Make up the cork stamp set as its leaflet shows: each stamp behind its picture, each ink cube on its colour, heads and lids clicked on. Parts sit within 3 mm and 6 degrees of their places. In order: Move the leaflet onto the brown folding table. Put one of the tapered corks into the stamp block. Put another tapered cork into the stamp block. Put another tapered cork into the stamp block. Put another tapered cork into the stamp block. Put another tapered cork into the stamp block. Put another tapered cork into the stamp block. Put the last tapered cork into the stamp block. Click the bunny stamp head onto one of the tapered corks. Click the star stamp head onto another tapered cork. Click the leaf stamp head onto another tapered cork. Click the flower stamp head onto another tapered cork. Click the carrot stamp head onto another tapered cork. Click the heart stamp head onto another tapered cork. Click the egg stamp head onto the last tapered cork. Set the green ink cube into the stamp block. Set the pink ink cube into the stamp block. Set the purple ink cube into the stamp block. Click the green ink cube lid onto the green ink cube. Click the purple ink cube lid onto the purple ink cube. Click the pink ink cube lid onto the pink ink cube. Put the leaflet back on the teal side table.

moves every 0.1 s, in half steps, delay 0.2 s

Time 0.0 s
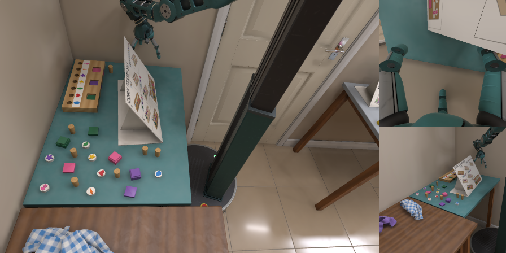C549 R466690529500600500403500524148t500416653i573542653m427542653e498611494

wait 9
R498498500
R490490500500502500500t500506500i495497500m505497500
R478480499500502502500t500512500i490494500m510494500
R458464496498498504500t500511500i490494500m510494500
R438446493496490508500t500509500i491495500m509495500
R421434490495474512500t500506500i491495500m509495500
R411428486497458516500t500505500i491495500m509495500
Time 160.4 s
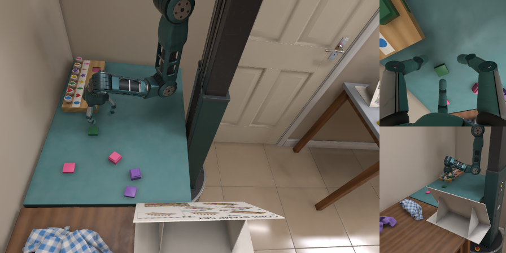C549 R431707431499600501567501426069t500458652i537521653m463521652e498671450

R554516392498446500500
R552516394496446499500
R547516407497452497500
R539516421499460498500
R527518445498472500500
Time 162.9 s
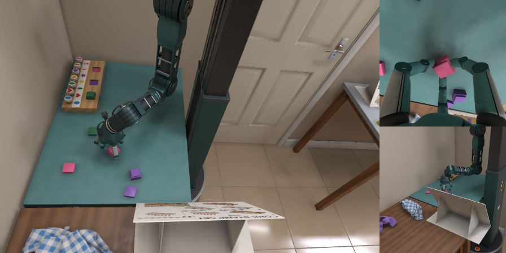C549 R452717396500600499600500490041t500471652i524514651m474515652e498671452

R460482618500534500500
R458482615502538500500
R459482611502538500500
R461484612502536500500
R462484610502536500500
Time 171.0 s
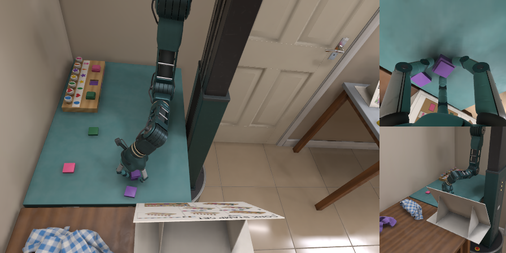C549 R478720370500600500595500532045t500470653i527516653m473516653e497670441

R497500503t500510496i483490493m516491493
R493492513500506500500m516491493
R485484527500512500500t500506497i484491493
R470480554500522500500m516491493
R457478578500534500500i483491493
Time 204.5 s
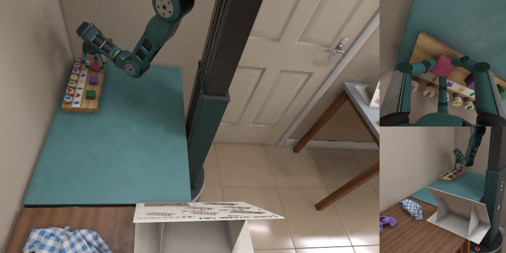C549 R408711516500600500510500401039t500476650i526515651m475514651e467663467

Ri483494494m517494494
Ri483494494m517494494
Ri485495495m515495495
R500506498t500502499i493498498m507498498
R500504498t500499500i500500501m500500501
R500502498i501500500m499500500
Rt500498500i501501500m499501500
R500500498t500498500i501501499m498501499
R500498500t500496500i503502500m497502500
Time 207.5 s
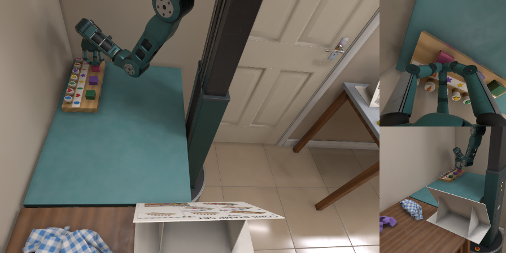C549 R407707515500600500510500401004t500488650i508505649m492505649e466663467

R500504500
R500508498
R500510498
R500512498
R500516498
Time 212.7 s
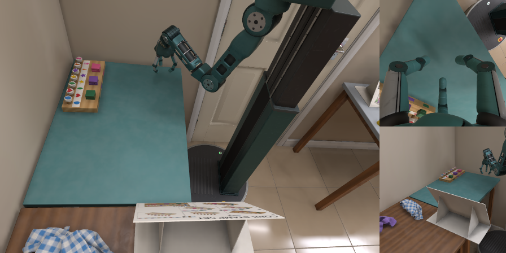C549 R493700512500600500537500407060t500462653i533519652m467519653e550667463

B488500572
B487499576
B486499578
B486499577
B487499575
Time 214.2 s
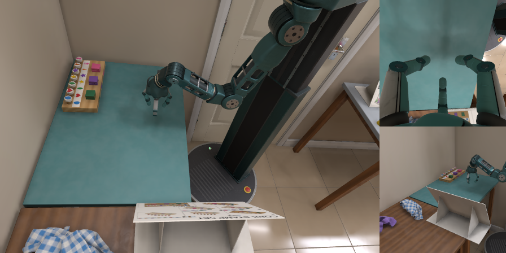C549 R491700444500600500586500449060t500462653i533519652m467519653e567667440

hold
hold
hold
R500496500
R500484500e500484500
R500466500e500466500
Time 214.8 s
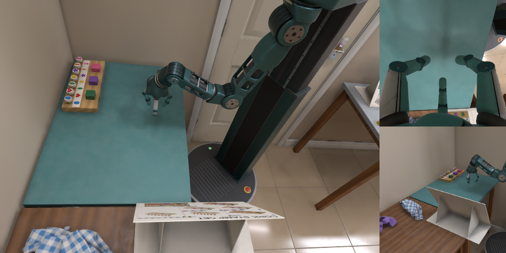C549 R491700444500600500586500449060t500462653i533519652m467519653e567667440

R500454500e500456500
R500448500e497456500
R500452500e497458500
R500458500e500460500
R502460499e500460500
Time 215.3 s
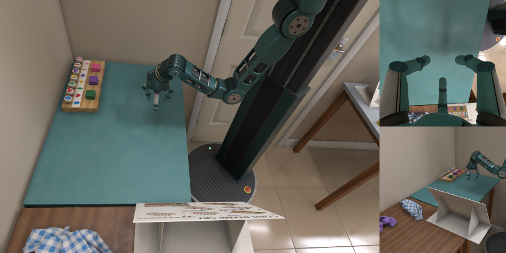C549 R491690444500600500586500449060t500462653i533519652m467519653e566659440

R502462499e502460499
R500474500e506462500
hold
R500500500
hold
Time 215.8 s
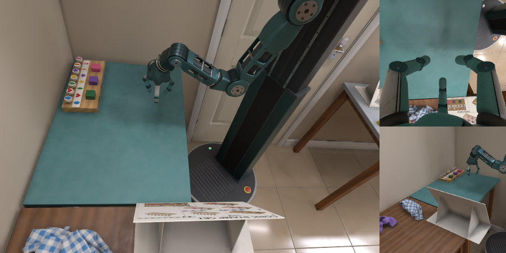C549 R491680444500600500586500449060t500462653i533519652m467519653e567648440

hold
hold
R500496500
R500492494
R505486475500494500500
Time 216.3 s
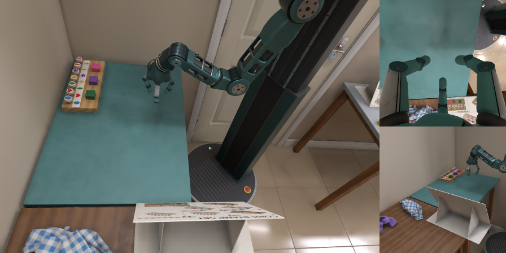C549 R491680444500600500586500449060t500462653i533519652m467519653e567647440

R511480451500490500500
R520478419499484498500
R527478390499480498500
R530478379498480501500
R530478379497480503500
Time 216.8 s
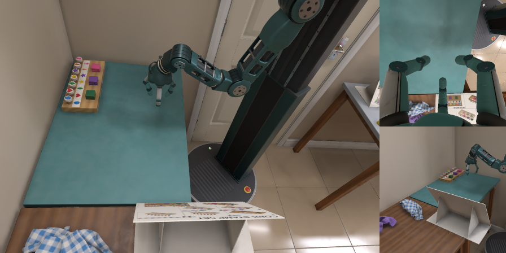C549 R494676433500600500590500455060t500462653i533519652m467519653e567647438

R529478380497480500500
R530476379499480498500
R532476380502478496500
R534478381506478495500
R536476379509478495500
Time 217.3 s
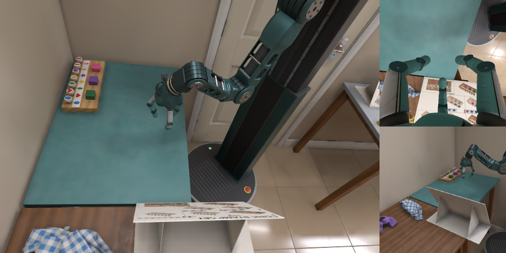C549 R502670403499600499596500472060t500462653i533519652m467519653e567646427

R537474381510476494500
R541474383512474495500
R543472384514474498500
R544470386514472501500
R547466386511470504500
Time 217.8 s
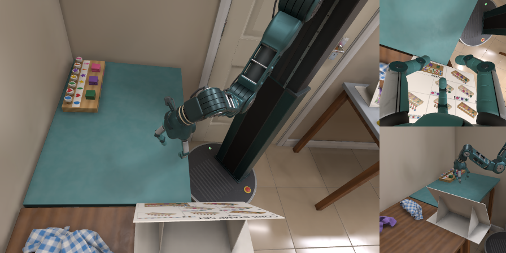C549 R513663368503599510600497496060t500462653i533519652m467519653e564638407

R550464386511470506500
R549462389508470509500
R551464390503468510500
R554468391503466513500
R554478388502462517500
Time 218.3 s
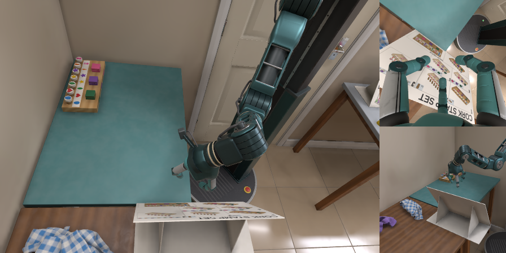C549 R526654337494597522597501523060t500462653i533519652m467519653e569624385

R553490393500460518500
R542504419500468516500
R524512451501478510500
R509514477498486504500
R500510494
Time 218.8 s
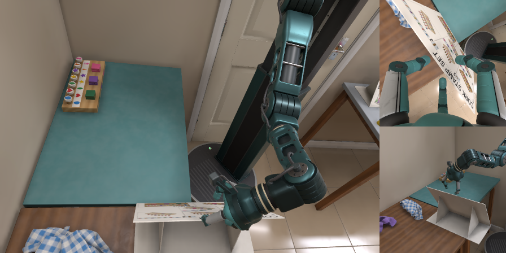C549 R540649309473594520583513554060t500462653i533519652m467519653e580611371

hold
R498502501
hold
hold
R497512508500498500500t500503500i498499500m503499500
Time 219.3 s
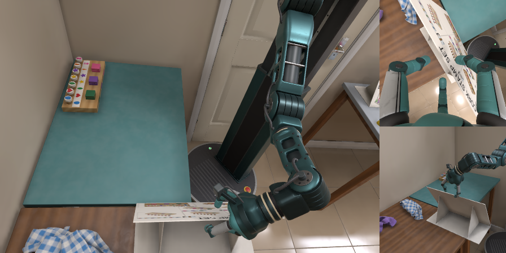C549 R541651306470594517579515559060t500462653i533519652m467519653e582611371

R493526514500496500500t500506500i496498500m504497500
R489532512
R489534509t500506500i496498500m504497500
R490530506t500506500i496498500m504497500
R493524504t500506500i496498500m504497500
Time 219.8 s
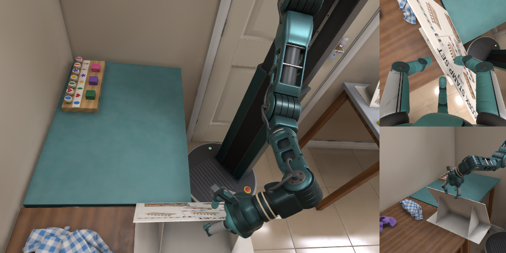C549 R540656308470594517578515560052t500467653i530518652m470517653e581614373

R496516501t500506500i496498500m504497500
R497510503t500506500i496498500m504497500
R497506503t500506500i496498500m504497500
R498504501t500506500i496498500m504497500
Rt500506500i496498500m504497500
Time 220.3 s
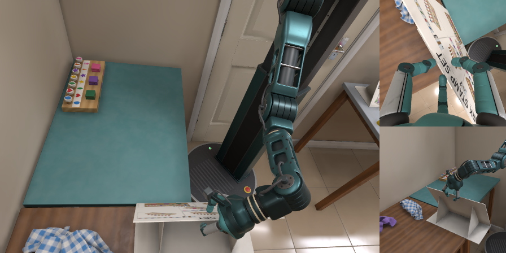C549 R538662309470594517579515560037t500476653i525514652m476514653e580616375

R500502500t500506500i496498500m504497500
R498504501t500506500i496498500m505497500
R498504501t500506500i496498500m505497500
Rt500506500i496498500m505497500
Rt500506500i496498500m505497500
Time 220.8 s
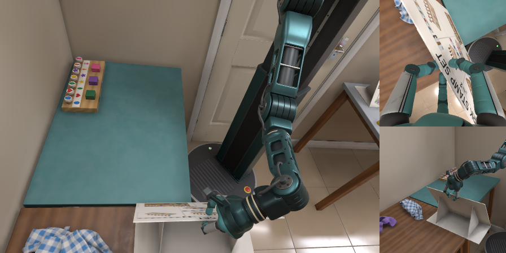C549 R538663309470594517578515560024t500484653i520512652m482511653e580616375

R498494507t500506500i496498500m505497500
R499488517i496498500m505497500
R499482533t500503499i496497500m505497500
R497476545i495497500m505497500
R496472554i500500499m506497499
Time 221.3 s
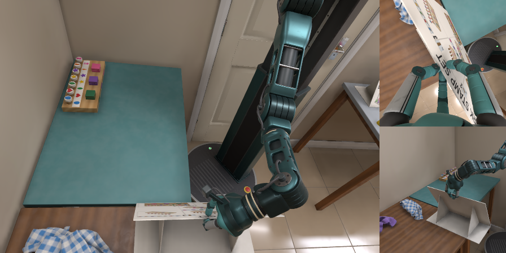C549 R537662311470594517578515560007t500494653i514508653m489506653e580618376

R496468554t500509495i490494494m510494493
R497462545t500517490i481489487m519489485
R497458534t500523485i474485481m526485478
R499450520m525486480
R499444511t500522486i477487483
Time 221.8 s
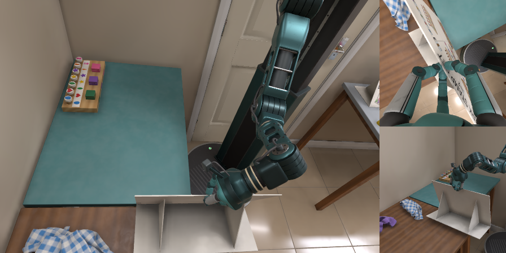C549 R536654324470594516578515560000t500494653i511506651m493504652e580627385

R500438506
R500440503
R493450504501502502500
R484462509501506502500
R470476518500510500500
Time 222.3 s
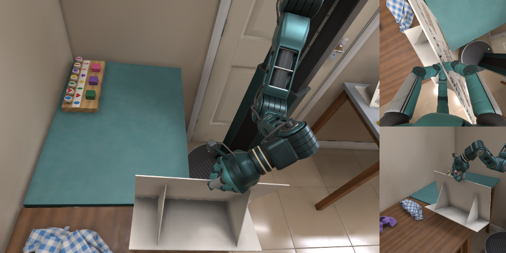C549 R536639327469594516578515560000t500495652i510506651m494504652e579624382

R455488528500514500500
R439494542502518499500
R427494553500522500500
R417494563500526500500
R417496572501530502500
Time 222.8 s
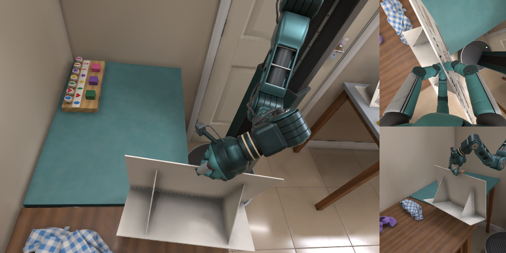C549 R528634332471594519583515553000t500495652i510506651m494504652e573622381

R418496576501530502500
R422496581500530500500
R427496584500530500500
R431494586501530502500
R435496590501530502500
